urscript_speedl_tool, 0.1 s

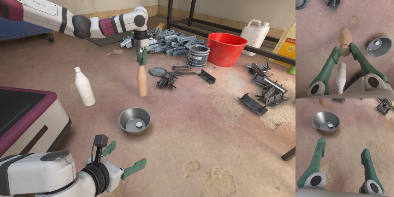R -66 419 216, 41 56 71, 86 0 -50, 100. L -34 345 699, 0 100 0, 51 0 -86, 27. Camera 586, 0 66 75, 100 0 0

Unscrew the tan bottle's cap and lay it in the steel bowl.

speedl(in_tool([0.000, 0.000, 0.000, 0.00, 0.00, 0.00]), a=5) # right
rq_move(0) # right
speedl(in_tool([0.002, 0.224, -0.040, -0.03, -0.01, 0.16]), a=5) # left
rq_move(255) # left
